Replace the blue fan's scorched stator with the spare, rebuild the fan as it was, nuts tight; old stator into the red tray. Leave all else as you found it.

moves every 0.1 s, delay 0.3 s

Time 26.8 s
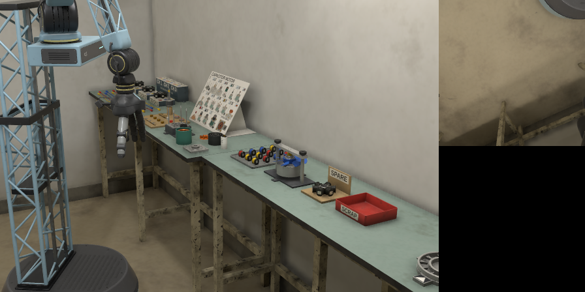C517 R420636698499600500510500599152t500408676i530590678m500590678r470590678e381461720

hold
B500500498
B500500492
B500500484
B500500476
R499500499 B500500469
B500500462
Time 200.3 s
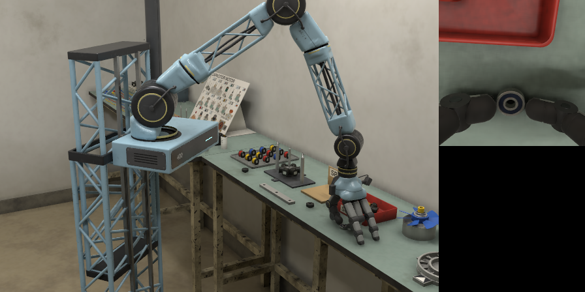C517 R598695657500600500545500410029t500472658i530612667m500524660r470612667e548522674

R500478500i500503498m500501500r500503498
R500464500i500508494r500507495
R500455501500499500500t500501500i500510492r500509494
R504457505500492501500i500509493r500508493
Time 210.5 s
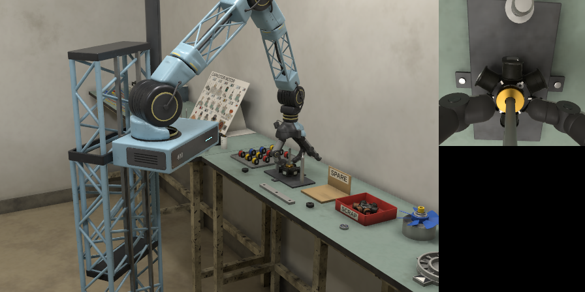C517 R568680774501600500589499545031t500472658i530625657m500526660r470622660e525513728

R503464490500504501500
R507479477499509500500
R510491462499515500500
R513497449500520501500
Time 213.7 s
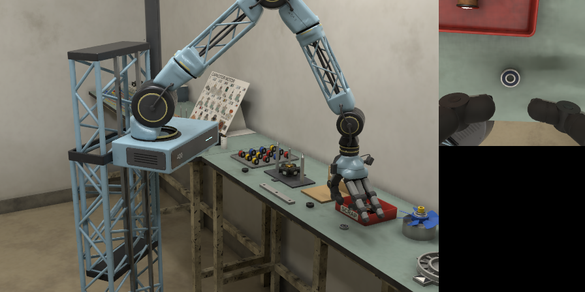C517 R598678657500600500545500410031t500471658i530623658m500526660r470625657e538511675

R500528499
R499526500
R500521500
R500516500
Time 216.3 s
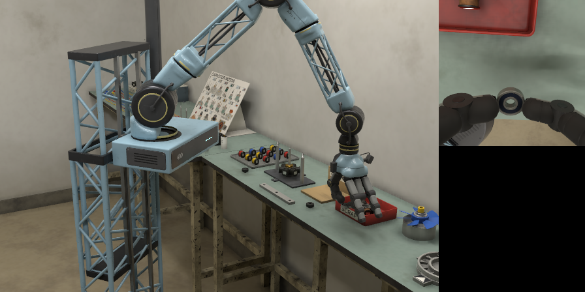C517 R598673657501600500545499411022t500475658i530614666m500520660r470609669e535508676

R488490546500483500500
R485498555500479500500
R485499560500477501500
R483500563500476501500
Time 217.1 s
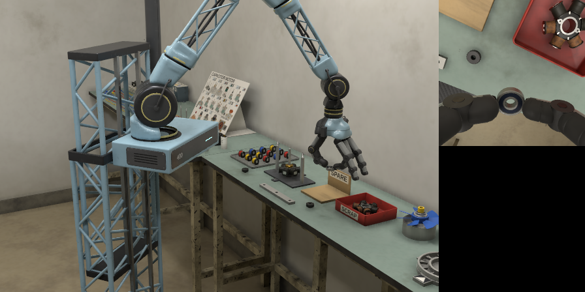C517 R590655690500600499578499438022t500475658i530606670m500520660r470605671e518494688

R483499562501476501500
R484500562500476500500
R483500562500476500500
R483500563501476500500
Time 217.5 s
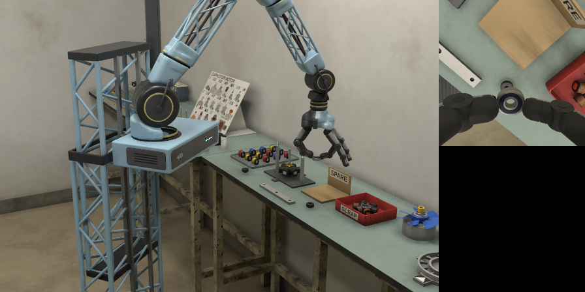C517 R582655717500600500595500469022t500475658i530606670m500520660r470605671e515493697

R483499562501476500500
R484499561501476500500
R484500559500477500500
R486503550500481500500
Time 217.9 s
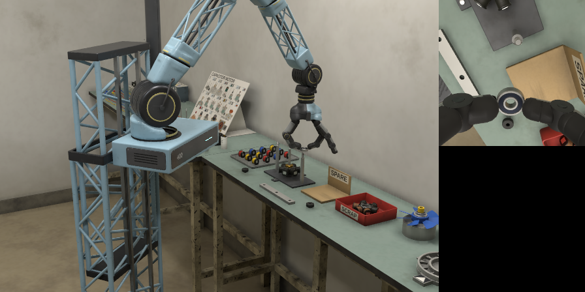C517 R576655743500600500600500505022t500475658i530606670m500520660r470605671e514495707

R489507538501486500500
R494513522501492500500
R498516510501496500500
R499511503
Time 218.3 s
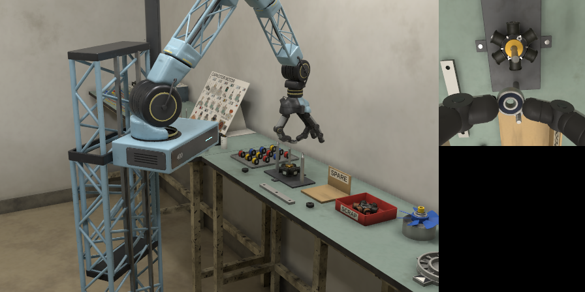C517 R570656768500600499593500537022t500475658i530606670m500520660r470605671e514498716

R500504500
hold
hold
hold
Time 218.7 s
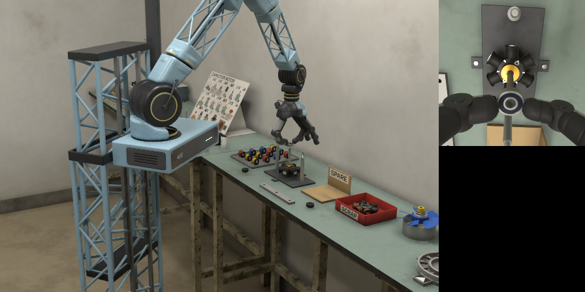C517 R568661774500600500589500545022t500475658i530606670m500520660r470605671e517502721

hold
R500499499
hold
R500499499
hold
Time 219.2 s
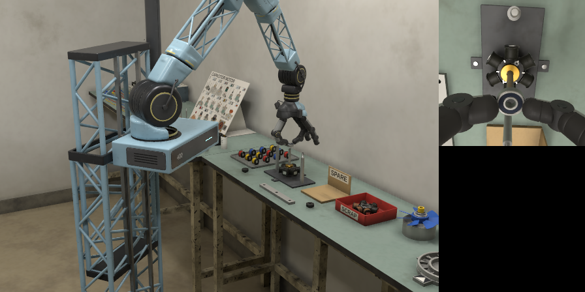C517 R568661774500600500589500545022t500475658i530606670m500520660r470605671e517502720

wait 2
R500503499t500506497i500501500m500489494r500502499
R500506499t500512494m500481489r500501499
R500508500t500517492i500496502m500474484r500497501
R500507500t500517491i500493504r500493504
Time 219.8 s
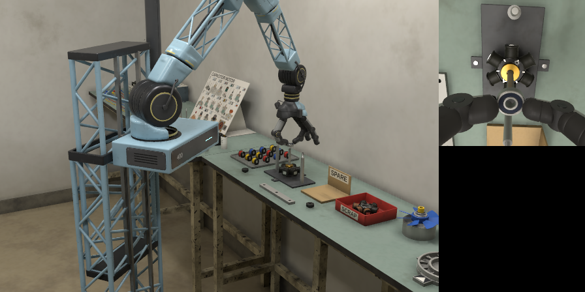C517 R568661774500600500589500545022t500475658i530606670m500520660r470605671e517502720

R499507500t500518490i500492504m500473484r500493504
R499507499i500493504m500474484r500494503
R500507499i500494503r500495502
R500510500
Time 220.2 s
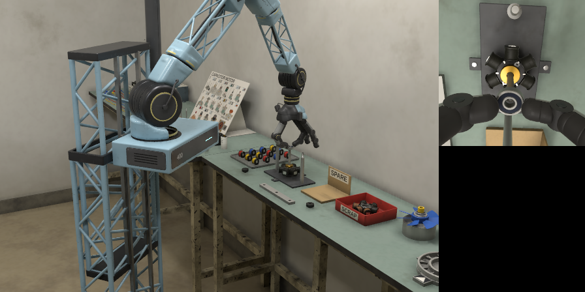C517 R568664774500600500589500545021t500475659i530602672m500520660r470602673e519504721

R500512500
R499511500
hold
hold
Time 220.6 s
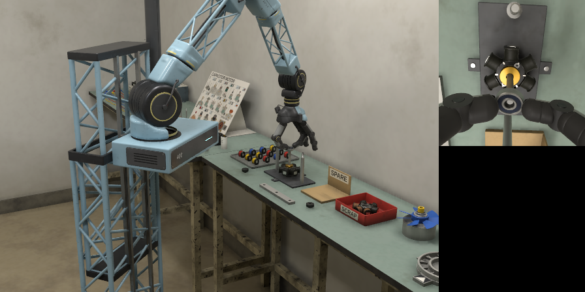C517 R568666774500600501589499545022t500474659i530596676m500519659r470596675e520505722

Ri500499500m500474488r500499501
hold
Rt500515493m500480492
R499504499t500505498i500501500m500492498
R499500499t500499500m500499500r500501499
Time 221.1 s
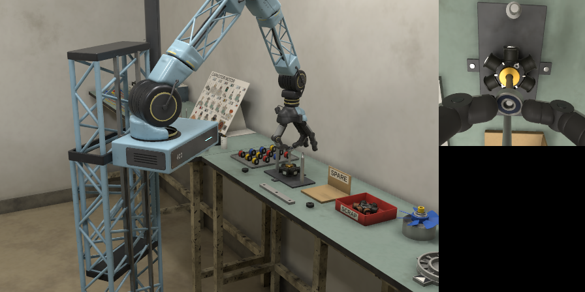C517 R568666774501600501589499545022t500474659i530595676m500519658r470596676e520505722

R498499499m500501500
Rt500499500r500501499
Rt500498500m500501500
R500499500t500497500m500501500
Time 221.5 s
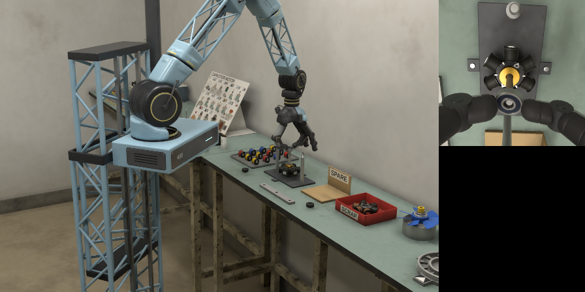C517 R568666774500600501589499545022t500474659i530596676m500519658r470595676e520505722

R500495500m500502499
R500492500
R500494500t500500499i500514492m500502501r500513493
Ri500518489m500502502r500520489
Rt500501500i500523485m500502502
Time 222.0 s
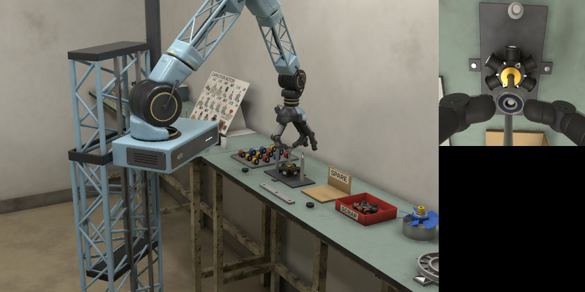C517 R568665774500600500589500545027t500472658i530596676m500521658r470596675e519504722

Rt500501500i500517488r500516489
Rt500503500i500512490m500499501r500512491
Rt500506500m500496501
Rm500495500
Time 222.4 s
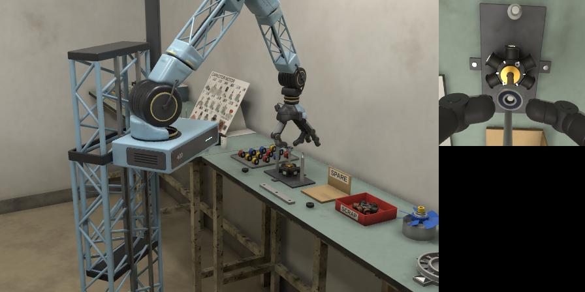C517 R568664774500600500589500545029t500472658i530612666m500524659r470613666e518503721

Ri500502499m500495500
Rt500503500m500495500
Rt500503500m500497500
Rt500503500
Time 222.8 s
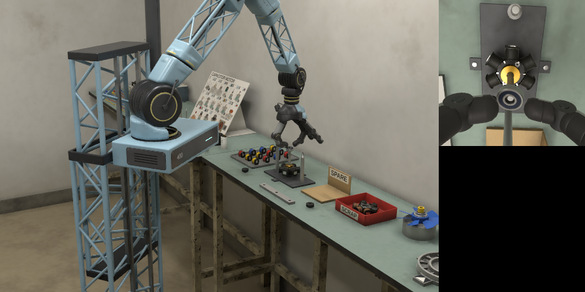C517 R568664774500600500589500545022t500476658i530624657m500521660r470624658e518503721

Rt500501499i500499501m500497499
Rt500504497i500496504m500492496r500497503
R500503500t500500499i500499500m500499500r500500499
R500507500t500501501i500500499m500502501r500501499
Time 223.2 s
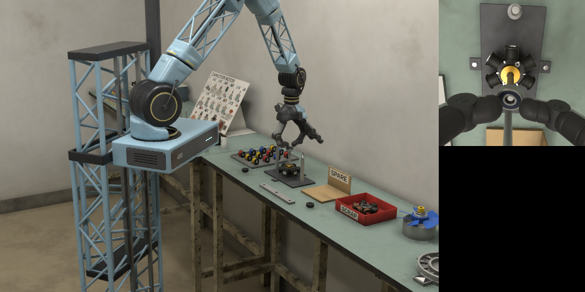C517 R568664774500600500589500545015t500479658i530625657m500517660r470624657e518503721

R500509500t500500501i500503497r500502498
R499509500i500503497m500504502
R499512499i500503497m500504503
R500515499t500499502i500503497m500504503
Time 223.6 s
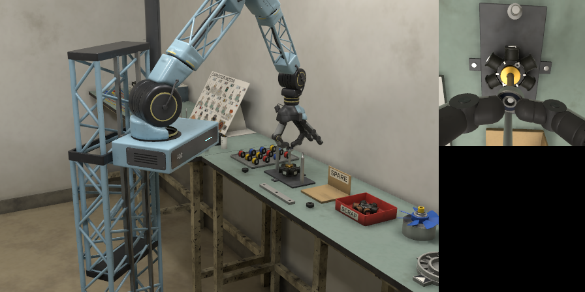C517 R568665774500600500589500545009t500481657i530620661m500513658r470623658e519504722

R500521499i500505495
R500526500t500501501i500504497m500497501r500496503
R500527500t500505499i500500499m500492498r500493506
R500527499t500509498i500496503m500486495r500493506
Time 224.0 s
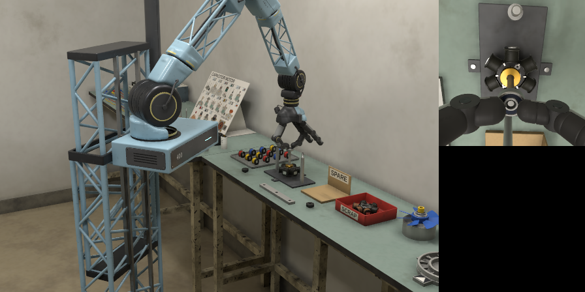C517 R568666774501600501589499545010t500482655i530619662m500515657r470625657e520505722

R499527499t500509498i500492506r500492506
R499528499i500492506r500492506
R499531499i500492505r500492506
R499531499i500492505r500492505
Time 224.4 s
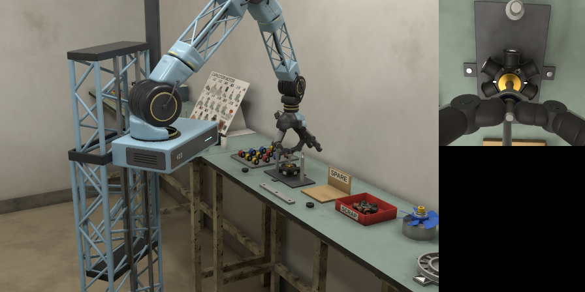C517 R568672774501600501589499545005t500483653i530618662m500512653r470619662e523508725

R499529499i500492505r500492505
R499528499i500492505r500492505
R500527499i500492505r500492505
R500526499i500494503r500492504
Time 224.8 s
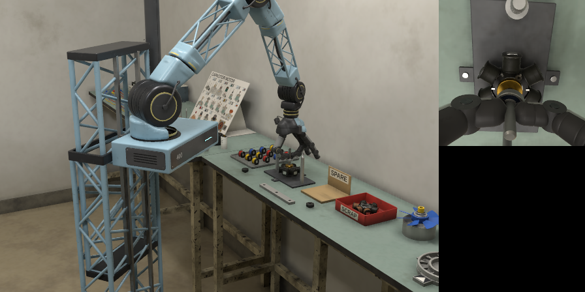C517 R568678774501600501589499545005t500483653i530609669m500512653r470610668e525512727

R500523499
hold
Rt500507501i500497501r500497501
hold
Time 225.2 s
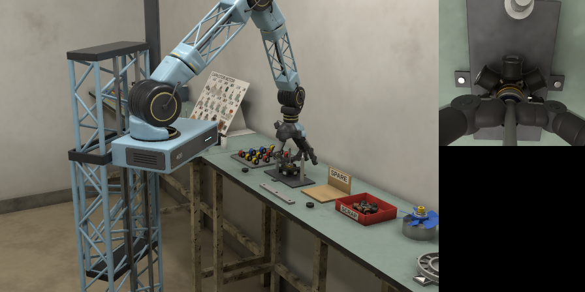C517 R568682774501600501589499545005t500483652i530600674m500512652r470600674e527515729

R500519499t500505501m500491500
R500510499t500502500i500501500m500497500r500501500
R500501499t500499500i500502499m500499500
R500500499m500501500
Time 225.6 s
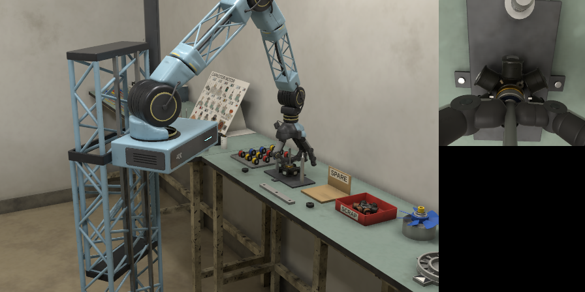C517 R568682774500600501589499545006t500483651i530596676m500512652r470595676e527515729

R500500499t500499500
Rt500499500m500501500
R500498500
R499491500
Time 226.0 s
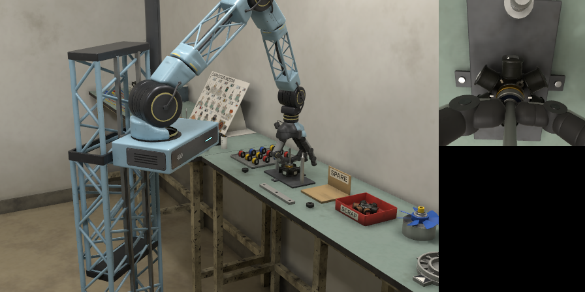C517 R568682774500600500589500545008t500482652i530597675m500513653r470597676e526514728

R499481500
R500470499
R500463499
R500460500
R499462501
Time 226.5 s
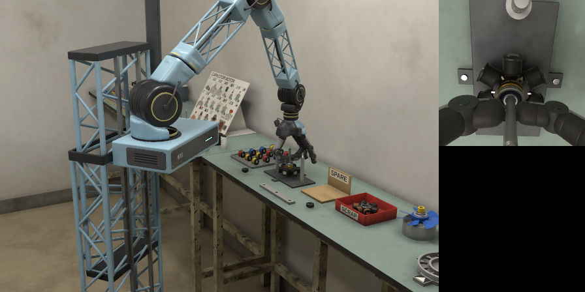C517 R568678774500600500589500545009t500482652i530597675m500514653r470597676e525512727

R500470500t500497503i500512493m500503503r500513493
R500480499t500496505i500519489m500505505r500517490
R501490500t500496505i500520488m500506505r500516490
Rt500497504i500515489m500505504r500514490
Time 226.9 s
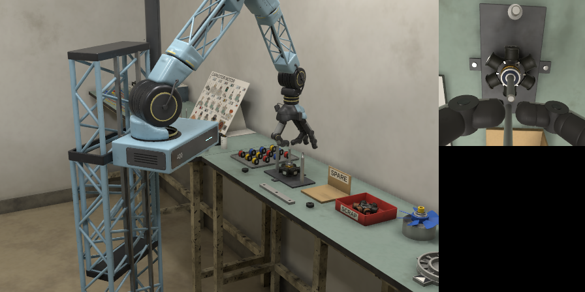C517 R568662774501600501589499545009t500482652i530598675m500514653r470597676e517502721

R500500500t500498502i500509492r500513490
Ri500506495m500502501
hold
Ri500502498m500501501r500502498
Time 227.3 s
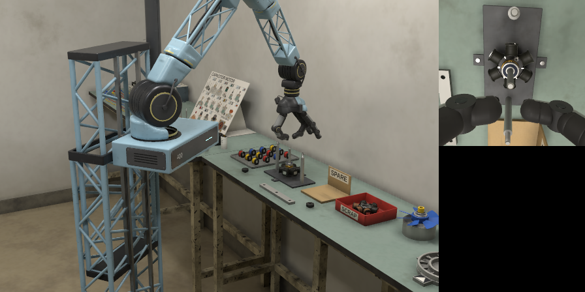C517 R568656774500600500589499545018t500478656i530618663m500519658r470614665e515500719

hold
R500501500r500501499
Ri500505496
Ri500505496
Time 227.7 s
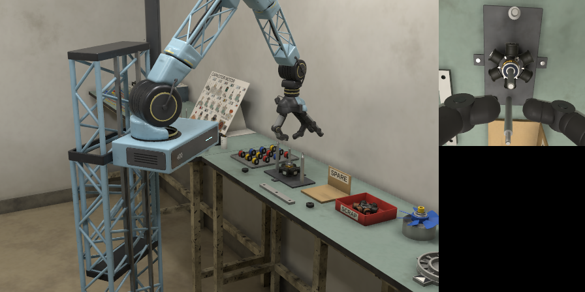C517 R568656774500600500589500545021t500476657i530625657m500521660r470624658e515500718

hold
Ri500502498
Rt500497504i500499501m500503503r500498502
Rt500483515i500491508m500517513r500491508
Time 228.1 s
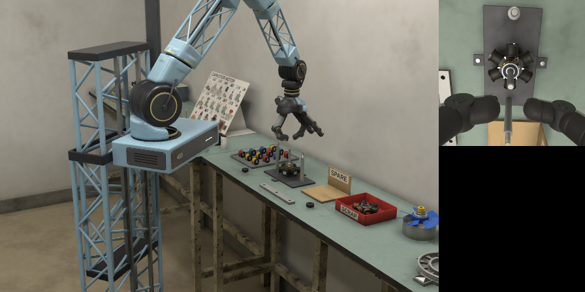C517 R568657774500600500589500545022t500476657i530623659m500522660r470625657e515500719

Rt500461521i500479515m500542520r500479515
Rt500444516i500472518m500556515r500475517
Rt500446506i500478513m500550505r500478513
Rt500466499i500484507m500530498r500483508
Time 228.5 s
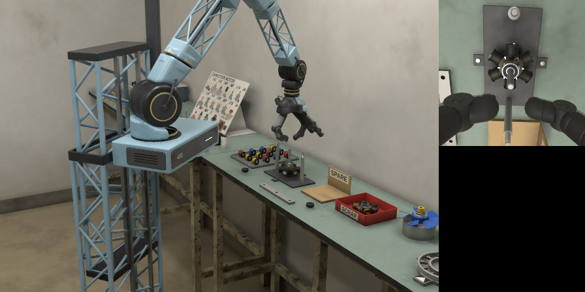C517 R568657774500600500589500545030t500473662i530623659m500526665r470623659e515500719

Rt500482496m500514497r500490504
hold
hold
R502494497
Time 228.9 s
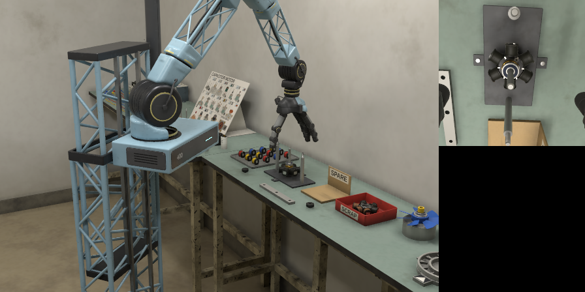C517 R568657774500600500589500545148t500414678i530595677m500585680r470596676e515500719

R505489492
R513490481
R520496470
R528501460
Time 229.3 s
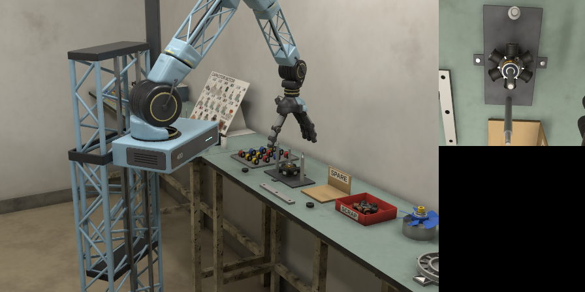C517 R568656774500600500589500545152t500408676i530590678m500590678r470591678e515499718

R533501453
R535500450
R536500449
R535500449
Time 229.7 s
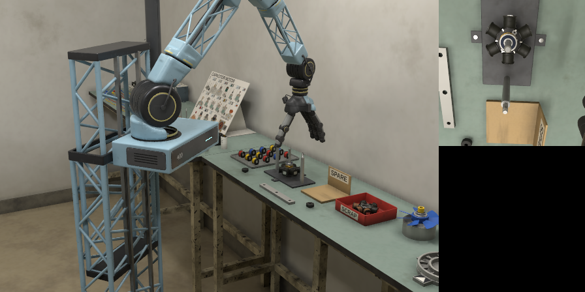C517 R576653762500600500589500545152t500407676i530590678m500590678r470591678e517498711

R535500449
R536499449
R535500449
R536500449
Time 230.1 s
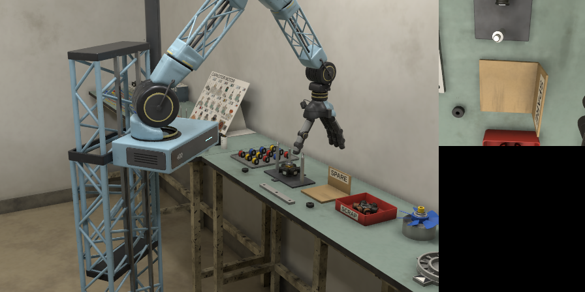C517 R591654741500600501589500545152t500407676i530590678m500590678r470591678e523500699

R535500449
R535500449
R535500449
R536499449499500499500
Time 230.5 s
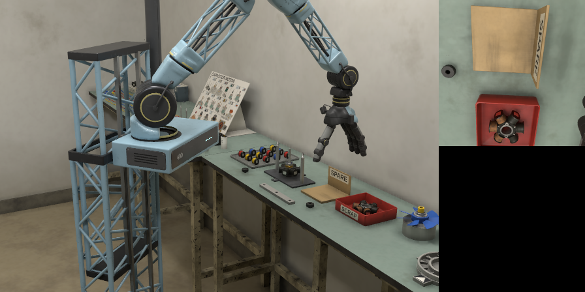C517 R606653719500600501589500545152t500407676i530590678m500590678r470591678e529503687

R535500449
R535500450
R535500450
R535500449
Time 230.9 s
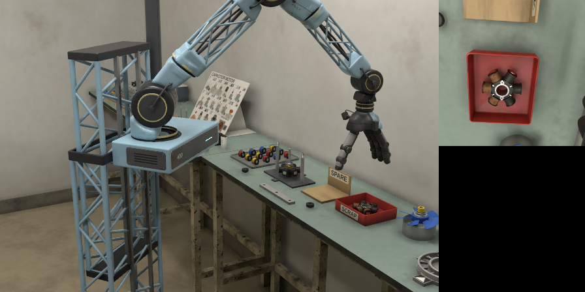C517 R621653697500600501589500545152t500407676i530590678m500590678r470591678e536508676

R534500450
R532500453
R529500459
R522500469
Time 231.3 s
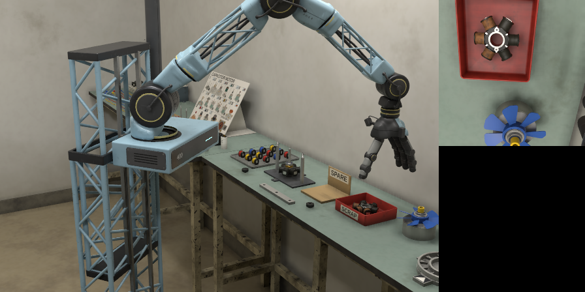C517 R635653675500600501589500545152t500407676i530590678m500590678r470591678e542516665

R514500479
R507500490
hold
hold
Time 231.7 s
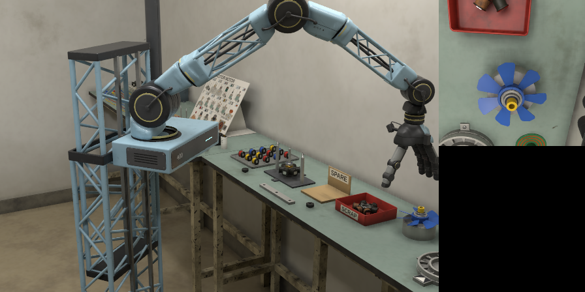C517 R647653658500600501589500545152t500407676i530590678m500590678r470591678e548525657

hold
R503507495500501500500t500503500i500497500m500497500r500496500
R508516489500502500500t500505502i500496501m500497501r500497501
R512528483500502500500t500501500i500498500m500499500r500499500
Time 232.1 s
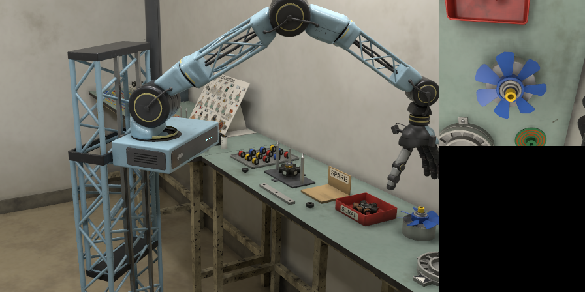C517 R649654655500600500589499545152t500407676i530590678m500590678r470591678e548526656

R513534482500502500500t500502500i500499500m500499500r500499500
R510539486t500508503i500495502m500495502r500495502
R506541492t500499500i500499500m500501500r500501500
R502541497t500498499i500501500m500501500r500501500
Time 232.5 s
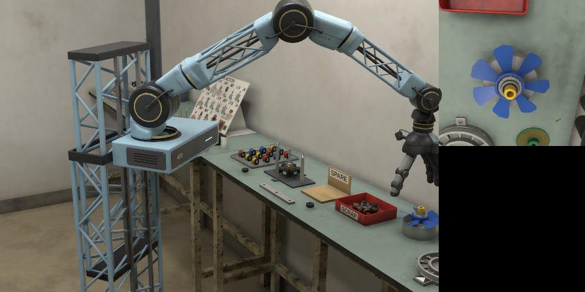C517 R652660651500600500590500543152t500411677i530587678m500588678r470588679e552532654

R500539499m500502499r500501499
R500533500r500500499
R500525500
R499518500
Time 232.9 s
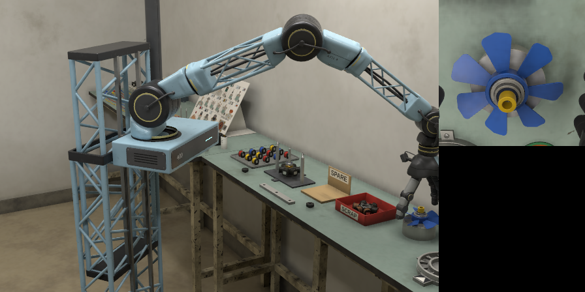C517 R655677647500600501591500542152t500412677i530585679m500587679r470587679e558545652

R500514500
R500509500
hold
hold
